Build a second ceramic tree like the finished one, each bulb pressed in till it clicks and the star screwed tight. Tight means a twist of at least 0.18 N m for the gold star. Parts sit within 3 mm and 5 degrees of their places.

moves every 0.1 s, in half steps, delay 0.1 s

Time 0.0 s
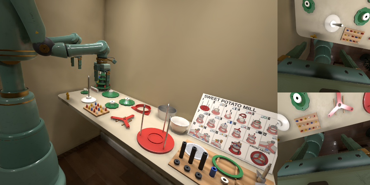C518 R448561461500600500576500435110e386510424 L377552527500600500576500435110e313507496

hold
R496496486
R489492465
R482486438
R472482413e470516429
R468480399e469514415
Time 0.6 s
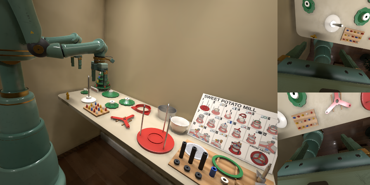C518 R445559452500600500576500435110e383512418 L378553527499600500576500435110e313507496

R468480393e466508412
R468480393e465502416
R470478393e463498416
R468478393e463492418
R468480393e459488423
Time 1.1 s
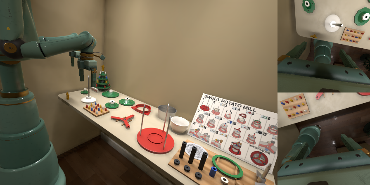C518 R437553424500600500576500435110e373514396 L378553527499600500576500435110e313507496

R468480393e456482429
R468478393e453480438
R470478393e452476444
R468480393e453474450
R470480399e454474458
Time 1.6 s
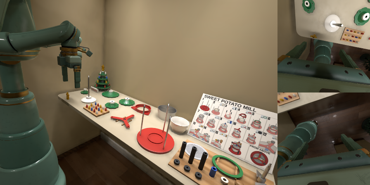C518 R428547396500600500576500435110e361509379 L378552527500600500576500435110e313507496

R471480407
R478484422e468486488
R485490446e478494501
R492494469e488498502
Re496498499
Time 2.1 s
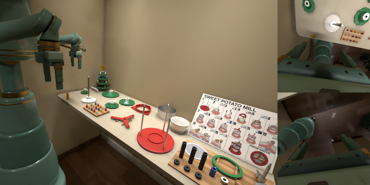C518 R422543376500600500576500435110e352504373 L377552527500600500576500435110e313507496

hold
hold
hold
Le495502509
L500498500e489500524
Le486498530
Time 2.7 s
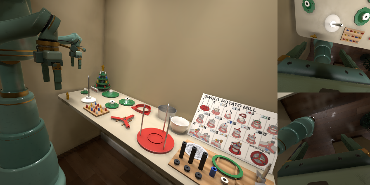C518 R422543376500600500576500435110e352504373 L378553527500600500576500435110e313507497

hold
R498500500
L500500498
hold
hold
